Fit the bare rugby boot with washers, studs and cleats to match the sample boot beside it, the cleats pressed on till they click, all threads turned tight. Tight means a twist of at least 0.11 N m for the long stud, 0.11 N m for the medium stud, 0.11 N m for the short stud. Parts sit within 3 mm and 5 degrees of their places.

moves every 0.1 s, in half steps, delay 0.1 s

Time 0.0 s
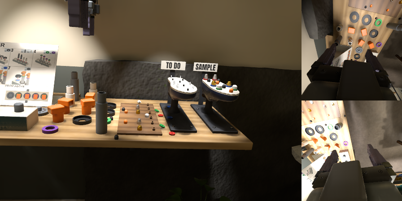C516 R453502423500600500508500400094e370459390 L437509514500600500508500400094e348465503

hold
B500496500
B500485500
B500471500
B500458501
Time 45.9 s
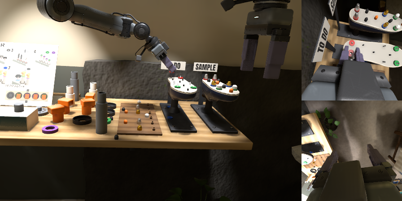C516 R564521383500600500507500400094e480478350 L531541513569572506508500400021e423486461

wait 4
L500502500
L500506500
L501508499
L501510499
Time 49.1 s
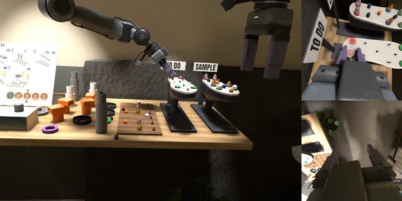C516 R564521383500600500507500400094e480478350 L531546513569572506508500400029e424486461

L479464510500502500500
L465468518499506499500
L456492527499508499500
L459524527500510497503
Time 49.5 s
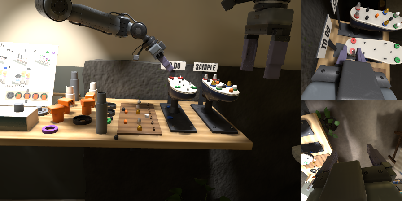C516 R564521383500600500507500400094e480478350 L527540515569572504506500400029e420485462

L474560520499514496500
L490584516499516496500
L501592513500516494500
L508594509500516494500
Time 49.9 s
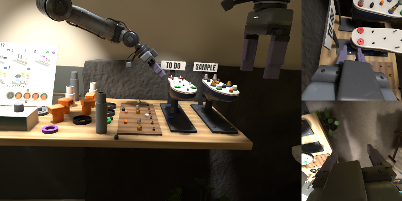C516 R564521383500600500507500400094e480478350 L521552520571570497496499400032e419484471

L513592504500516497500
L517582503500512497500
L518566502500508497500
L517548497500506500500
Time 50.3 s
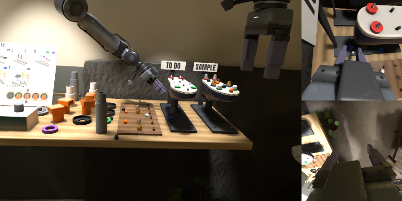C516 R564521383500600500507500400094e480478350 L524571521573567488485500401032e431483484

L514530497
L510516499
L504506499
L501502499500500500500
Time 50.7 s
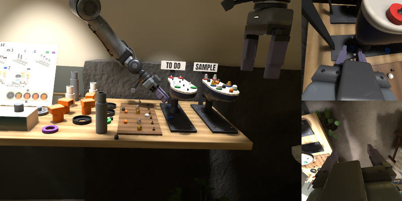C516 R564521383500600500507500400094e480478350 L528579521573567486482500402032e440481489

L500500500
hold
hold
hold
hold
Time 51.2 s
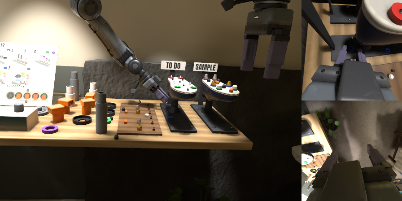C516 R564521383500600500507500400094e480478350 L528579521573567486482500402032e440481489

L507506499
L514512497
L520516497
L520516497
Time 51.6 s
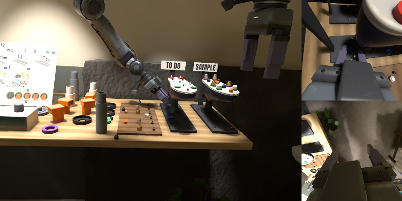C516 R564521383500600500507500400094e480478350 L530581520573567486482500402032e443481490

L516514496
L511510497
L507508499
hold
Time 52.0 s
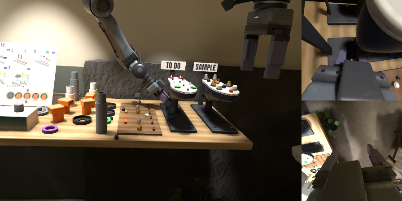C516 R564521383500600500507500400094e480478350 L533583520573567486482500402032e451478494

L503502500
L500502500
L500500500501500499486
hold
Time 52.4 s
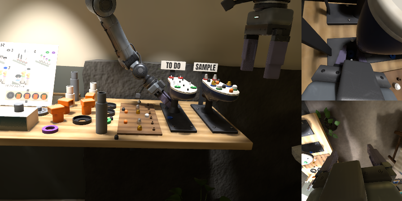C516 R564521383500600500507500400094e480478350 L534584520573567487482500402032e453477495

hold
hold
hold
L500500500
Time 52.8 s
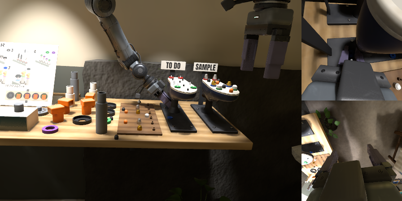C516 R564521383500600500507500400094e480478350 L533584520574567487482500402022e453478494

hold
L500500500500500500495
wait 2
L493490501
L484476499
L466464491e422530444
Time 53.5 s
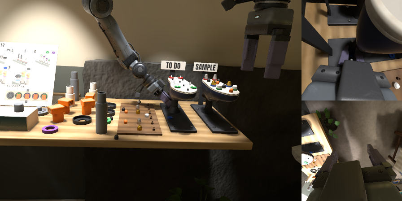C516 R564521383500600500507500400094e480478350 L533582520573567487482500402021e450479493

L453452484e415526435
L448442473e410518432
L446430463e407512429
L459418456e420504430
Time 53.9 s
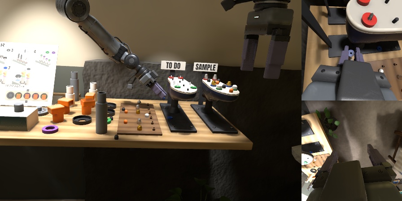C516 R564521383500600500507500400094e480478350 L522570515573567487482500402021e431484480

L479410456e439498439
L497404458e458496449
L509402458e472498457
L524412456e490500465
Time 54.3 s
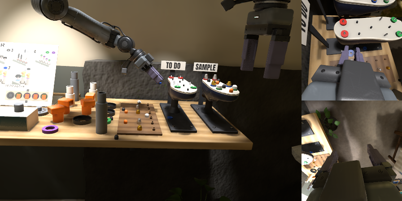C516 R564521383500600500507500400094e480478350 L518550506573567487482501402021e416484465

L544428451e510502470
L562450444e527506470
L577474438e541508470
L581490437e547508471
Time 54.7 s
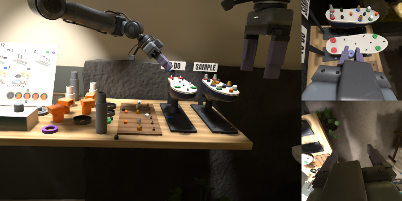C516 R564521383500600500507500400094e480478350 L528537495573567487482500402021e417484458

L581498440500500500500e548506472
L570508448
L553516459
L531520475
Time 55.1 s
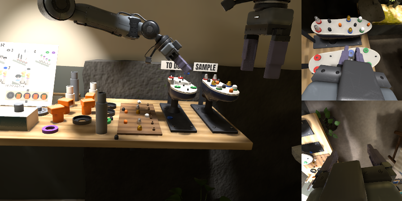C516 R564521383500600500507500400094e480478350 L545537482573567486482500402021e427486452

L513522490
L501516499
hold
hold
